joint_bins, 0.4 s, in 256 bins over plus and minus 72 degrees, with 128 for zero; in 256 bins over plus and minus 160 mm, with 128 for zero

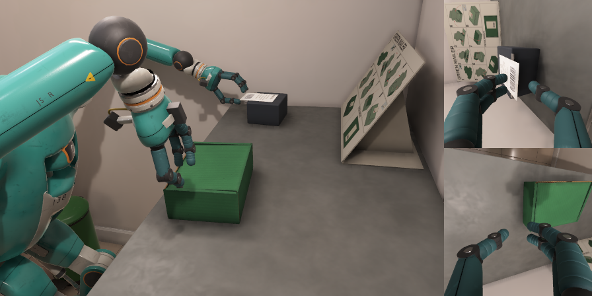R joints 128 91 -68 97 116 -91 -42, 528 -271 1024, 18 29 -94, 8 95 31, 30, tips 0 -24 146, 12 23 146, -12 22 146. L joints 111 116 -90 115 84 -14 18, 604 401 931, 84 -27 -47, -45 15 -88, 35, tips 0 27 145, 12 -25 147, -12 -25 147. Torso joints 329. Base. Camera 657 -793 1321, -10 89 -44, 100 7 -7

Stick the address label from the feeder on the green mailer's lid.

128 128 128 128 128 128 128 60 128 128 128 128 128 128 128 128 128 128 125 129 125 125 127 131 71 128 128 128 128 128 128 128 128 128 128 128 128 128
